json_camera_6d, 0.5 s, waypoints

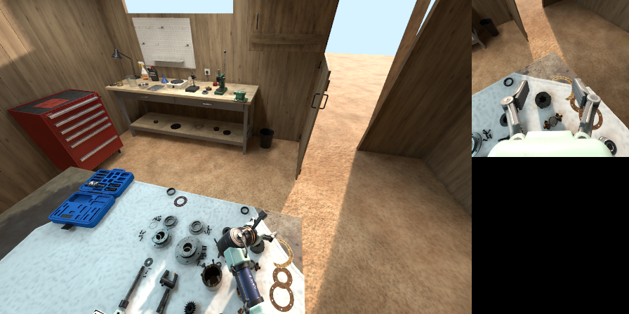R 127 297 749, 60 9 79, 67 47 -57, 78. Base. Camera 1756, 0 -77 -63
{"arm": {"position": [0.127, 0.297, 0.749], "rotation": [0.424, -0.879, -0.220, 0.674, 0.468, -0.571], "gripper": 0.078}, "base": [0.000, 0.000, 0.000]}

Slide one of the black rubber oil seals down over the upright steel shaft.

{"arm": {"position": [0.128, 0.297, 0.749], "rotation": [0.424, -0.879, -0.220, 0.674, 0.468, -0.572], "gripper": 0.078}, "base": [0.122, -0.054, -0.054]}
